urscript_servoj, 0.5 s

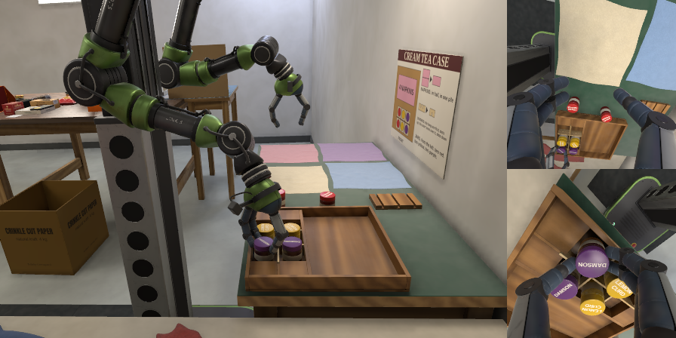R joints 12 -39 114 -29 -42 -134, 252 -290 56, 0 0 -100, -74 67 0, 36, tips 0 -27 145, 12 26 146, -12 26 146. L joints -19 -31 138 -16 -70 -156, 330 169 222, 0 0 -100, 100 8 0, 61, tips 0 40 145, 12 -39 146, -12 -39 146. Torso joints 829. Base. Camera 279 -957 487, -6 93 -35, 100 5 -5
servoj([0.2080, -0.6887, 1.9905, -0.4979, -0.7302, -2.3390]) # right
rq_move(182) # right
set_thumb([0.000, -0.027, 0.145]) # right
set_index([0.012, 0.026, 0.146]) # right
set_middle([-0.012, 0.026, 0.146]) # right
servoj([-0.3283, -0.5451, 2.4161, -0.2745, -1.2163, -2.7272]) # left
rq_move(131) # left
set_thumb([0.000, 0.040, 0.145]) # left
set_index([0.012, -0.039, 0.146]) # left
set_middle([-0.012, -0.039, 0.146]) # left
set_torso([0.829])
set_base([0.000, 0.000, 0.0000])

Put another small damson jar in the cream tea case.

servoj([0.2042, -0.6873, 1.9860, -0.5025, -0.7290, -2.3314]) # right
rq_move(160) # right
set_thumb([0.000, -0.031, 0.145]) # right
set_index([0.012, 0.032, 0.147]) # right
set_middle([-0.012, 0.032, 0.147]) # right
